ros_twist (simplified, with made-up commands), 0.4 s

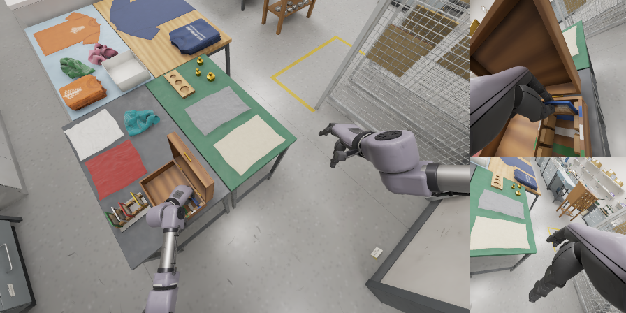R 482 -321 1237, 0 0 -100, 100 0 0, 96, tips 15 -12 123, 26 105 124, 5 106 125, -16 106 122, -40 102 103. L 405 199 899, 6 -8 -100, -92 38 -9, 0, tips 15 -39 124, 21 -50 126, 5 -45 63, -12 -43 56, -28 -40 50. Base. Camera 220 -2 1772, 41 -1 -91, -3 -100 0

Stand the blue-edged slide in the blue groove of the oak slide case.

right_twist: {linear: {x: 0.000, y: 0.000, z: 0.000}, angular: {x: 0.00, y: 0.00, z: 0.00}}
right_gripper: {position: 0.096}
right_thumb: {thumb_x: 0.000, thumb_y: 0.000, thumb_z: 0.000}
right_index: {index_x: 0.000, index_y: 0.000, index_z: 0.000}
right_middle: {middle_x: 0.000, middle_y: 0.000, middle_z: 0.000}
right_ring: {ring_x: 0.000, ring_y: 0.000, ring_z: 0.000}
right_little: {little_x: 0.000, little_y: 0.000, little_z: 0.000}
left_twist: {linear: {x: 0.000, y: 0.000, z: -0.029}, angular: {x: 0.00, y: 0.00, z: 0.00}}
left_gripper: {position: 0.000}
left_thumb: {thumb_x: 0.000, thumb_y: 0.000, thumb_z: 0.000}
left_index: {index_x: 0.000, index_y: 0.000, index_z: 0.000}
left_middle: {middle_x: 0.000, middle_y: 0.000, middle_z: 0.000}
left_ring: {ring_x: 0.000, ring_y: 0.000, ring_z: 0.000}
left_little: {little_x: 0.000, little_y: 0.000, little_z: 0.000}
cmd_vel: {linear: {x: 0.000, y: 0.000}, angular: {z: 0.000}}
